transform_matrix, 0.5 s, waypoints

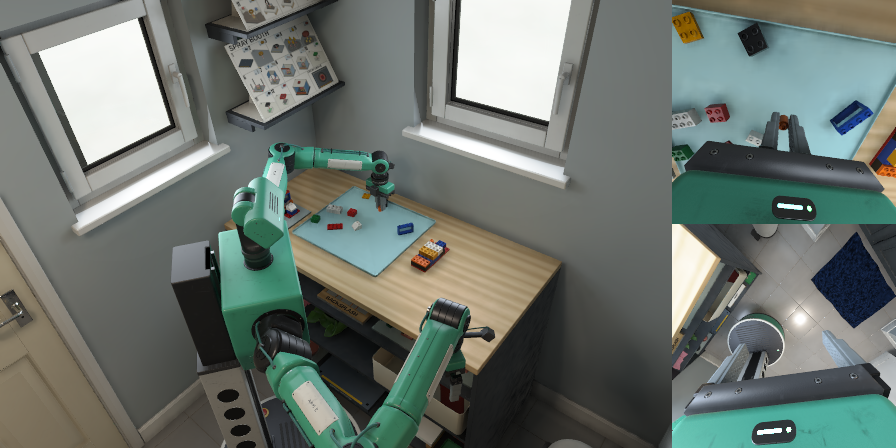R 446 -365 272, 0 0 -100, 0 -100 0, 110. L 542 590 80, -1 0 -100, 57 -82 0, 14. Base. Camera 123 -1094 1374, 11 78 -62, 98 -20 -8
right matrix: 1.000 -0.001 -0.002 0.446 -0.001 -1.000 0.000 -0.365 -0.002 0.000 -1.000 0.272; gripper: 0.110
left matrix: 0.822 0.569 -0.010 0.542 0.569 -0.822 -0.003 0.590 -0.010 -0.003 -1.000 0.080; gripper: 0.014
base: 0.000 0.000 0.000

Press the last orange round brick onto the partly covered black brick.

right matrix: 1.000 0.000 -0.002 0.447 0.000 -1.000 0.001 -0.366 -0.002 -0.001 -1.000 0.271
left matrix: 0.817 0.576 -0.006 0.645 0.576 -0.817 0.001 0.429 -0.005 -0.004 -1.000 0.084; gripper: 0.000
